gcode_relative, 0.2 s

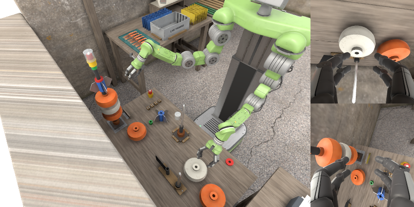R 620 -492 386, 50 -27 -82, -85 -32 -41, 62, tips 18 -39 146, 18 39 146, -18 39 147, -18 -39 147. L 591 226 143, 58 5 -82, -7 100 1, 57, tips 19 36 147, 18 -37 147, -18 -36 146, -18 36 146. Base. Camera 1052 405 1235, -36 -52 -77, -78 62 -6

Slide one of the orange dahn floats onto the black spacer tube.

T1 G91 G1 X0.1 Y0.3 Z0.1 A0.0 B0.0 C0.0 S61.8
T2 G91 G1 X32.1 Y48.0 Z-7.2 A-0.6 B0.0 C-6.5 S57.3
